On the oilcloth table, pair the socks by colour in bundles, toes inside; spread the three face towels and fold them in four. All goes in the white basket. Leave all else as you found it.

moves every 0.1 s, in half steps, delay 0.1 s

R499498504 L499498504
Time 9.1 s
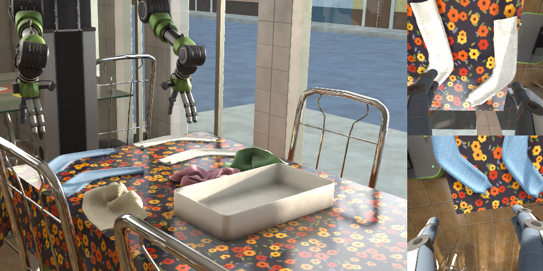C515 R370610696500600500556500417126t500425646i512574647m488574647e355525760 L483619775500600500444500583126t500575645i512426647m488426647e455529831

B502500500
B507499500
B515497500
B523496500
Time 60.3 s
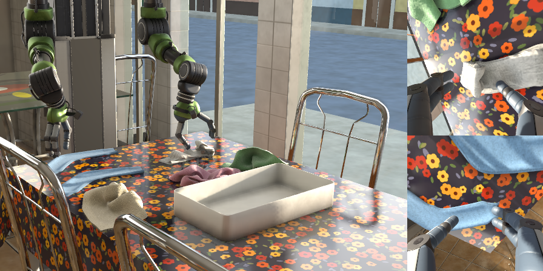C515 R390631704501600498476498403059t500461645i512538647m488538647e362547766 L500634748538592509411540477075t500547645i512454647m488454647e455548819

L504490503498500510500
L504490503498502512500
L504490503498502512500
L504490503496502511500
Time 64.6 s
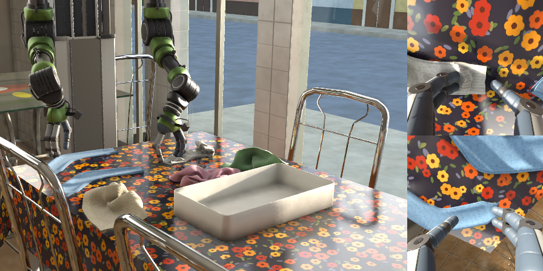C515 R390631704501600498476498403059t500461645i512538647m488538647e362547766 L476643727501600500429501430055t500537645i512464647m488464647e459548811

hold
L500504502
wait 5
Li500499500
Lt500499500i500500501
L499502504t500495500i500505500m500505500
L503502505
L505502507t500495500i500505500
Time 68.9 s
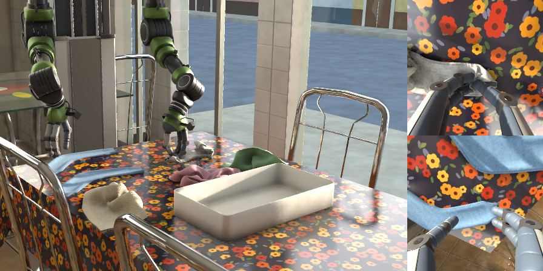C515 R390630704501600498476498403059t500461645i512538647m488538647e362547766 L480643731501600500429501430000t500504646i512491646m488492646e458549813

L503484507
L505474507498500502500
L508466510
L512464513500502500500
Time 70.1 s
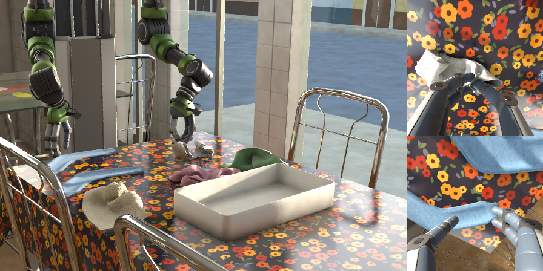C515 R390630704501600498476498403059t500461645i512538647m488538647e362547766 L486632736499600499424499435000t500504646i512491646m488492646e455548818

hold
hold
L503496505500502500500
L508490510500504500500
L515482517500506500500
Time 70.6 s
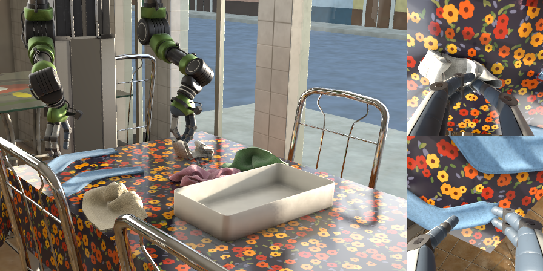C515 R390630704501600498476498403059t500461645i512538647m488538647e362547766 L486631737499600500424499435000t500504646i512491646m488492646e455548818

L520478523500510502500
L525478528500512502500
L529480527498514502500
L531484527498516502500
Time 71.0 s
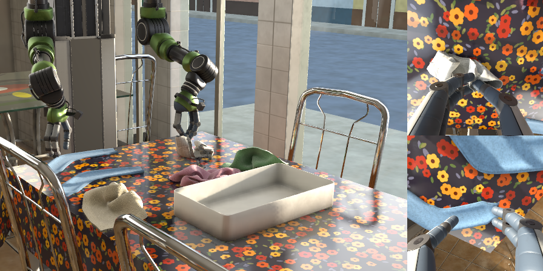C515 R390630704501600498476498403059t500461645i512538647m488538647e362547766 L489628740498600499420498440000t500504646i512491646m488492646e455548818

L533490525498516502500
L535494526499518504500
L536500524499518504500
L538502522499520504500
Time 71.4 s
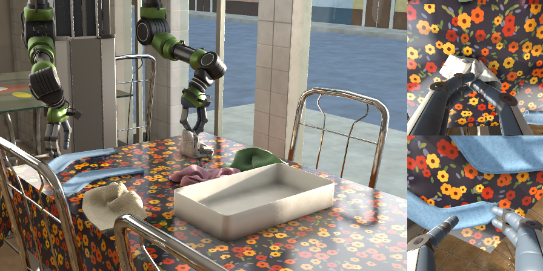C515 R390630704501600498476498403059t500461645i512538647m488538647e362547766 L495626745497600498415496448000t500504646i512491646m488492646e455548817

L539504520499520504500
L539506518499522504500
L539508516497522504500
L537512516497520505500
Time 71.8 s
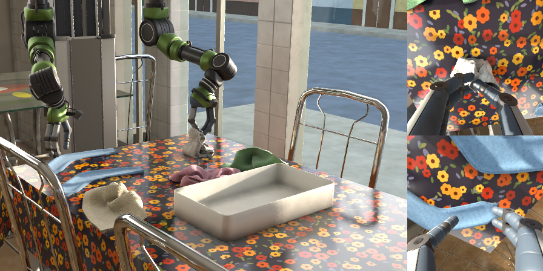C515 R390630704501600498476498403059t500461645i512538647m488538647e362547766 L502627748494600498409493458000t500504646i512491646m488492646e459549812

L537514516499518506500
L536518514499518506500
L532522511499516506500
L529524508499514504500
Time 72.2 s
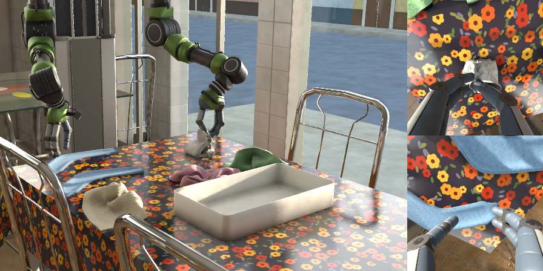C515 R390630704501600498476498403059t500461645i512538647m488538647e362547766 L509629751490599497405490470000t500504646i512491646m488492646e466548808

L525524507499512504500
L519520506500510502500
L513516505500508502500
hold
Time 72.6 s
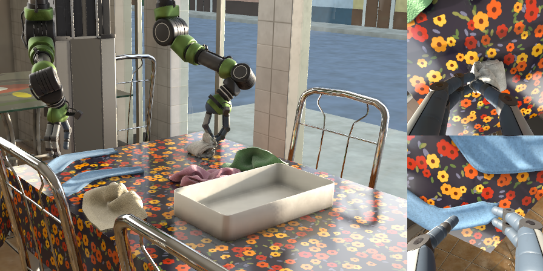C515 R391630704501600498476498403059t500461645i512538647m488538647e362547766 L513634752487599497404487477000t500503646i512491646m488492646e473547803

hold
hold
hold
hold
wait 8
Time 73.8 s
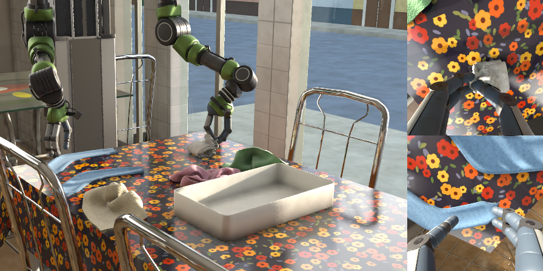C515 R390630704501600498476498403059t500461645i512538647m488538647e362547766 L514635752487599497403486479000t500503646i512491646m488492646e474546802

hold
L504500503
L507502504500500502500
L513506505
L515510505
L515512505500498502500
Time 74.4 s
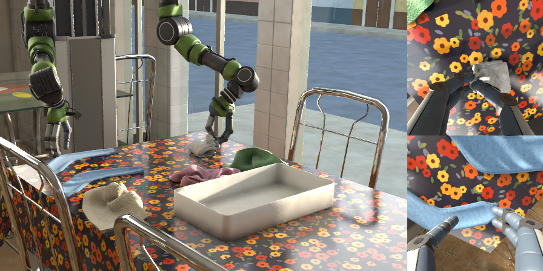C515 R390630704501600498476498403059t500461645i512538647m488538647e362547766 L516635752486599497403485479000t500503646i512491646m488492646e476546802

L515514505
L515514505
L513516505
L511516504
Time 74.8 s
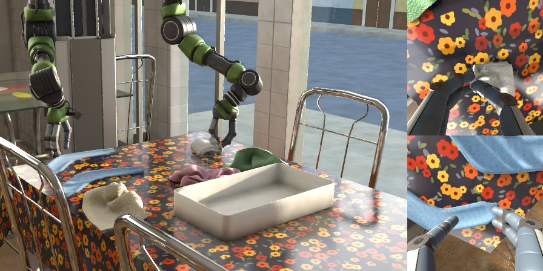C515 R391630704501600498476498403059t500461645i512538647m488538647e362547766 L519638753485599497404484478000t500503646i512491646m488492646e480545799

L507516504
L504514503
L502510500
L500506502
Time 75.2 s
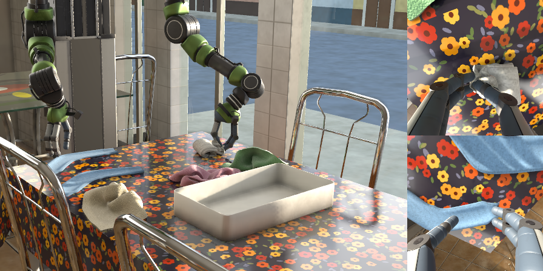C515 R391630704501600498476498403059t500461645i512538647m488538647e362547766 L520641754485599497404485478000t500503646i512491646m488492646e483544798

hold
hold
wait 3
L502498502t500473483i500521490m500520490
L505498503498502500500t500485490i500511494m500510494
